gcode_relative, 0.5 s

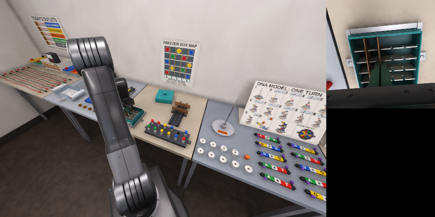R 581 -77 850, 0 0 -100, -76 -65 0, 1. Base. Camera -93 -36 1443, 67 -32 -67, -43 -90 0

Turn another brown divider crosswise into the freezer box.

G91 G1 X-0.1 Y0.5 Z3.1 A0.0 B0.0 C0.0 S15.1
